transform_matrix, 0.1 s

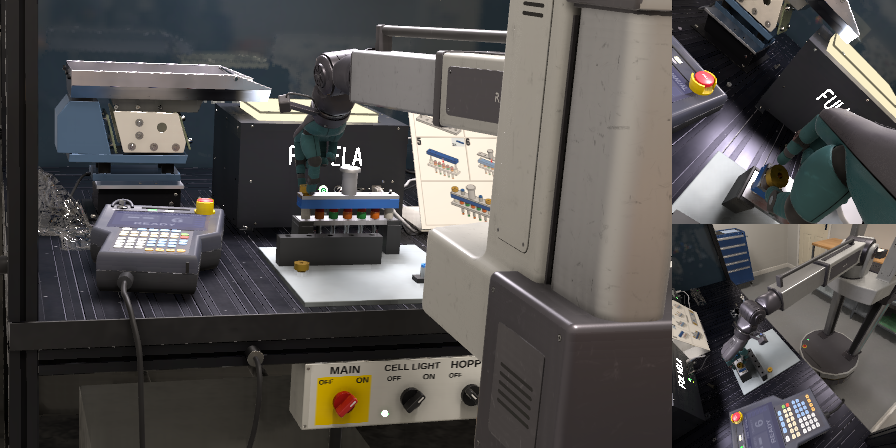R 855 144 129, 0 0 -100, 100 0 0, 10, tips 13 27 121, 17 69 122, 6 35 81, -9 30 75, -17 32 65. Base. Camera -930 640 509, 93 -29 -23, -28 -96 6
matrix: -0.003 1.000 -0.002 0.855 1.000 0.003 0.001 0.144 0.001 -0.002 -1.000 0.129; gripper: 0.010; thumb: 0.013 0.027 0.121; index: 0.017 0.069 0.122; middle: 0.006 0.035 0.081; ring: -0.009 0.030 0.075; little: -0.017 0.032 0.065
base: 0.000 0.000 0.000

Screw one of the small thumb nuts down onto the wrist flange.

gripper: 0.003; thumb: -0.001 0.033 0.121; index: 0.030 0.064 0.122; little: -0.017 0.032 0.064
